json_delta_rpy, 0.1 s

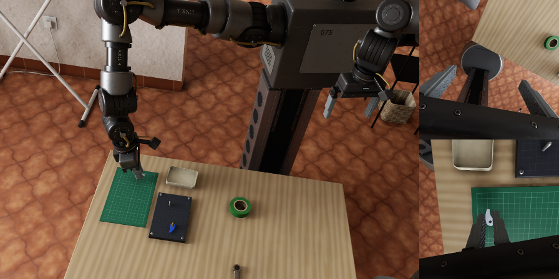R 269 -585 34, 1 25 -97, 100 -5 0, 13. L 316 -23 304, 0 0 -100, 0 -100 0, 110. Camera 1100 -600 1046, -68 18 -72, 15 98 10

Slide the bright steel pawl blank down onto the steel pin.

{"right": {"position": {"x": 15.9, "y": 13.0, "z": 5.3}, "grip": 0.08}}
